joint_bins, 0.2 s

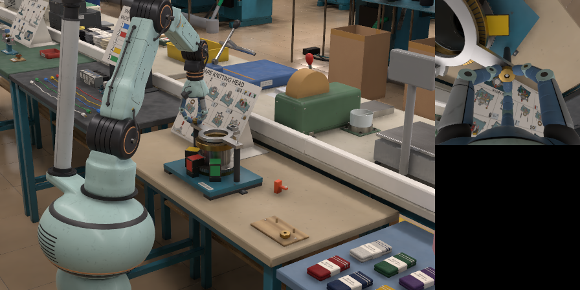R joints -28 19 99 -5 54 -60, 424 229 179, 1 1 -100, -1 100 1, 23, tips 0 -20 145, 16 9 145, -17 10 145. Torso joints 260. Base. Camera -891 -1615 937, 57 74 -35, 79 -61 0

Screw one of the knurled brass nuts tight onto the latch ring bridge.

128 128 128 128 128 216 14 128 130 127 126 127 126 130 127 126 128 128 128 128
